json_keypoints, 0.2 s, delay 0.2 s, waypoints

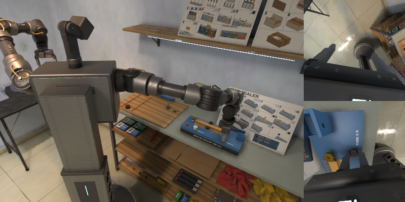R 42 -787 72, 0 0 -100, -88 47 0, 23. L 534 380 358, 0 0 -100, 0 -100 0, 110. Base. Camera -819 -331 864, 86 -2 -52, -3 -100 -1
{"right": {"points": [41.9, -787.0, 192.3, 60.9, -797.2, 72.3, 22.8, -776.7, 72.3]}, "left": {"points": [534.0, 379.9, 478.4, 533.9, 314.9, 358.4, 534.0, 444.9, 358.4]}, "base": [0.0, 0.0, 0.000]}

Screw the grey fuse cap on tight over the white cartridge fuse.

{"right": {"points": [41.9, -786.7, 193.4, 64.0, -798.6, 73.4, 19.7, -774.9, 73.4]}, "left": {"points": [534.1, 380.7, 478.4, 534.0, 315.7, 358.4, 534.1, 445.7, 358.4]}}
